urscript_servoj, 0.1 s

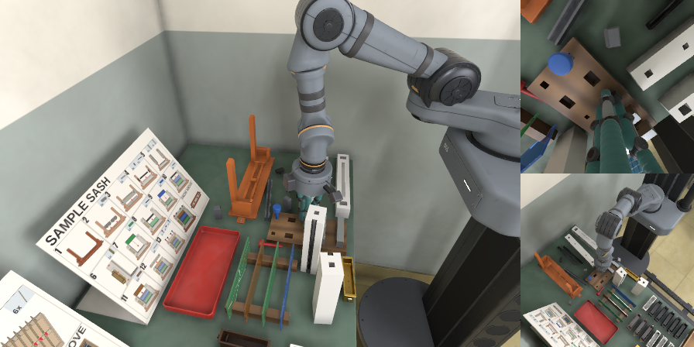R joints 20 -32 57 133 4 -12 18, 455 -3 802, 0 0 -100, -8 -100 0, 19. Torso joints 828. Base. Camera 478 600 1468, 14 -76 -64, -99 -15 -3
servoj([0.3444, -0.5504, 0.9936, 2.3244, 0.0741, -0.2012, 0.3094])
rq_move(217)
set_torso([0.828])
set_base([0.000, 0.000, 0.0000])

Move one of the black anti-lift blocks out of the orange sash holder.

servoj([0.3403, -0.5464, 1.0088, 2.3136, 0.0560, -0.2080, 0.3290])
rq_move(254)
set_base([0.000, 0.000, -0.0006])
